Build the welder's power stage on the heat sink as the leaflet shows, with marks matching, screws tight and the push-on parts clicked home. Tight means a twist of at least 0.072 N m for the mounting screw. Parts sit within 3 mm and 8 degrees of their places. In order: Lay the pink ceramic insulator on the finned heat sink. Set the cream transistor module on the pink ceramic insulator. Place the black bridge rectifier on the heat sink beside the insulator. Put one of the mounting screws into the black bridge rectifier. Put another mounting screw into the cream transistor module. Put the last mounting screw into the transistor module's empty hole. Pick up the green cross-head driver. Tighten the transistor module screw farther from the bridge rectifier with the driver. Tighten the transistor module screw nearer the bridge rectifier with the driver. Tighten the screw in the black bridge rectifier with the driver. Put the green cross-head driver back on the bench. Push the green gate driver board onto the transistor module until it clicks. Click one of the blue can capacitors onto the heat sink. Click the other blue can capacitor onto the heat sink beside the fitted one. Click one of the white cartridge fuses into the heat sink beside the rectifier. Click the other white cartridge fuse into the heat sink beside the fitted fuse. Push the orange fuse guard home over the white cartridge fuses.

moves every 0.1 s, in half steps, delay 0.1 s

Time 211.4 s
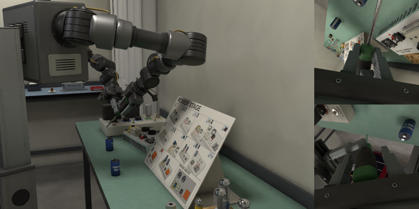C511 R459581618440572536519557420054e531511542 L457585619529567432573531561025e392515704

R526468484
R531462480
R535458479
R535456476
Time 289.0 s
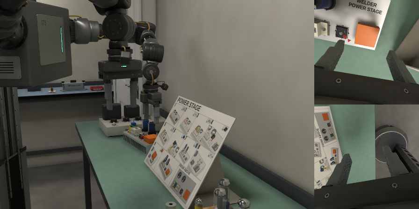C511 R475549474500600500412500453060e446459424 L493588602501600500548500413081e486494656

L500464500e500450492
L500486500e500478494
Le500496500
hold
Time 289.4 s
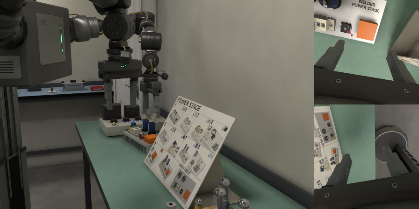C511 R475549474500600500412500453060e446459424 L493579602500600500548500412081e485484656

hold
hold
hold
hold
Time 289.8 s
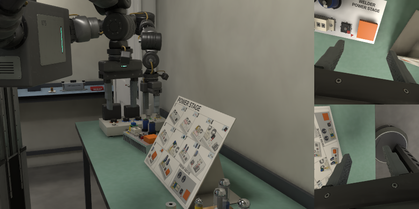C511 R475549474500600500412500453060e446459424 L493579602500600500548500413081e485484656

hold
hold
hold
hold
